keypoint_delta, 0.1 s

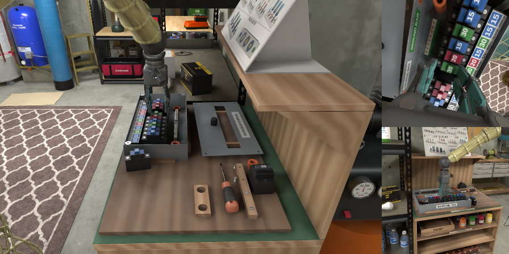R -115 441 910, 2 100 0, -100 2 -6, 48. Camera 558, 0 50 86, 100 -1 0

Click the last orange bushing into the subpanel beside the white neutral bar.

R526487476510496510513502490
